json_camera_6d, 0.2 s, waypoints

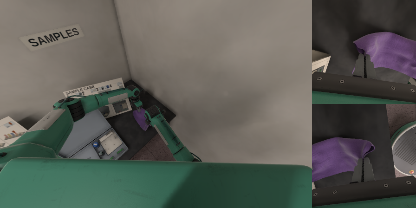R -42 153 823, -10 48 87, 61 72 -33, 2. L -145 52 901, 9 70 71, 61 52 -59, 2. Base. Camera 819, 0 -60 -80
{"right": {"position": [-0.042, 0.153, 0.823], "rotation": [0.786, -0.496, 0.369, 0.610, 0.721, -0.330], "gripper": 0.002}, "left": {"position": [-0.145, 0.052, 0.901], "rotation": [0.784, -0.492, 0.379, 0.614, 0.523, -0.592], "gripper": 0.002}, "base": [0.000, 0.000, 0.000]}

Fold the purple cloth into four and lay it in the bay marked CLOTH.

{"right": {"position": [-0.042, 0.152, 0.823], "rotation": [0.786, -0.495, 0.371, 0.609, 0.723, -0.326], "gripper": 0.000}, "left": {"position": [-0.144, 0.051, 0.900], "rotation": [0.784, -0.491, 0.380, 0.614, 0.518, -0.596], "gripper": 0.000}, "base": [0.000, 0.000, 0.000]}
